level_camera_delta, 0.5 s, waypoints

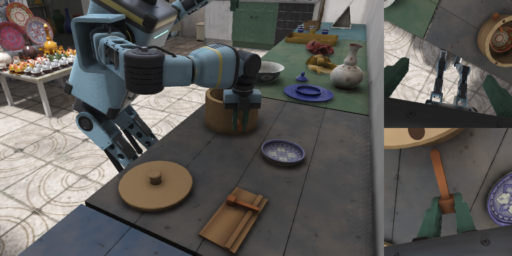R 150 435 805, -1 100 0, 100 1 2, 19. L 171 111 1228, 0 100 0, -23 0 -97, 110. Base. Camera 514, -1 48 88, 100 1 0

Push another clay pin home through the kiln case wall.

R500500549500500500481 L500500500 B500500500
